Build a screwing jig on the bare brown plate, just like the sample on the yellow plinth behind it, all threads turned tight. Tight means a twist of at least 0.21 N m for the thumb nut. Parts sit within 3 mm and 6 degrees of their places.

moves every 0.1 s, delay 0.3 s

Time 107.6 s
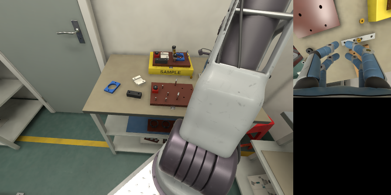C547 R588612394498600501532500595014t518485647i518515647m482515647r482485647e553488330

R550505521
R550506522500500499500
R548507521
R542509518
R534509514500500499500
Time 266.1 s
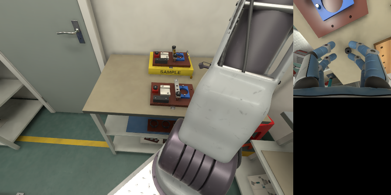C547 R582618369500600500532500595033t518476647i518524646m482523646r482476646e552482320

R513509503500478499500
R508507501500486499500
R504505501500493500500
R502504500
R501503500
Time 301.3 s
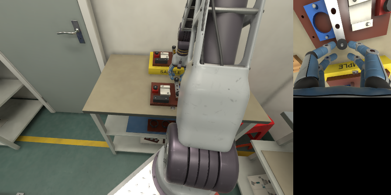C547 R541618397500600500400500506030t518477646i518523646m482522646r482478646e531486333

R492500493500436500500
R495500494500449500500
R498500496500473499500
R500500499500492500500
hold
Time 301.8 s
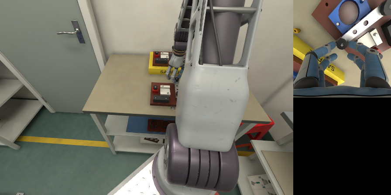C547 R536618395500600500449500414030t518477646i518523646m482522646r482478646e529485332

R500500500
Rt500501500r500501500
Rt500504500i500496500m500496500r500504500
R500500500500502500500
R500500501500504500500t500504500i500496500r500504500
R501500502500509500500t500499500i500496500m500496500r500504500
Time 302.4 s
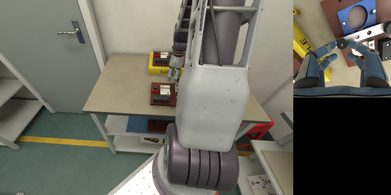C547 R536618395500600500461500408029t518478646i518523646m482522646r482479646e529484332

R503500504500526500500t500503499i500496499m500497499r500503499
R505500505500545500500t500511496i500485494m500486495r500513495
R507500506500558500500t500518492i500475488m500477489r500522489
R508500505500562501500t500520491i500472486m500477488r500523488
R510500504500564501500t500520492i500471487m500484492r500516492
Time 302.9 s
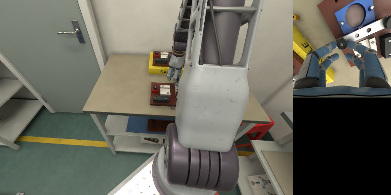C547 R537618396500600500440500420023t518480646i518520647m482516645r482485646e529485333

R510499501500564501500
R510499499500564500500
R510499496500564500500
R509500494500564501500
R507500493500564501500
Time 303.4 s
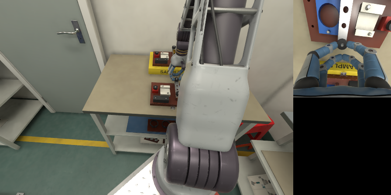C547 R541618397500600500401500515020t518482646i518518646m482505641r482495642e532486333

R505500491500564501500
R503500490500564500500i500472487m500486493
R501500490500564501500
R499500490500564501500t501518492m500487493r500514493
R497500490500564501500
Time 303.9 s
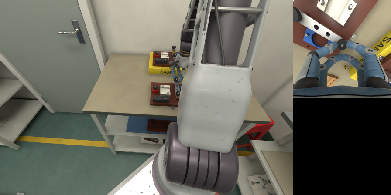C547 R545618394500600501468499595020t518483646i518518646m482505642r482495642e533484331

R495500491500564501500i500473488
R493500492500564501500
R491499494500564501500
R490499496499564501500
R489500499500565501500
